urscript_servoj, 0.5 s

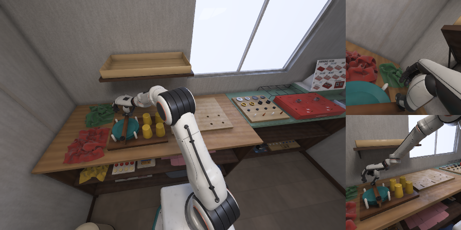R joints -23 38 87 -76 -37 75, 717 450 978, 22 38 -90, 46 78 43, 37, tips 24 41 175, 34 100 178, 9 100 178, -14 58 94, -30 55 85. Torso joints 521. Base. Head -8 45. Camera 22 146 1590, 70 -10 -70, -14 -99 0
servoj([-0.4027, 0.6700, 1.5228, -1.3206, -0.6510, 1.3173])
rq_move(185)
set_thumb([0.024, 0.041, 0.175])
set_index([0.034, 0.100, 0.178])
set_middle([0.009, 0.100, 0.178])
set_ring([-0.014, 0.058, 0.094])
set_little([-0.030, 0.055, 0.085])
set_torso([0.521])
set_base([0.000, 0.000, 0.0000])
set_head([-0.1413, 0.7796])

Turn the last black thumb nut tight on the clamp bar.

servoj([-0.4146, 0.7027, 1.4748, -1.3344, -0.6408, 1.3341])
rq_move(170)
set_thumb([0.016, 0.033, 0.176])
set_base([0.000, 0.000, -0.0003])
